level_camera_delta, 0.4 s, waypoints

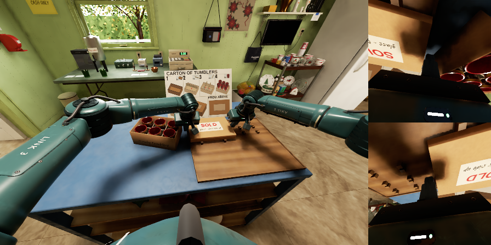R 265 424 516, -5 93 37, -99 0 -12, 0. L 8 423 485, -4 93 37, -99 1 -13, 0. Base. Head 2 38. Camera 476, 0 62 79, 100 0 0

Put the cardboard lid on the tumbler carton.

R492503498 L508503501500500500500
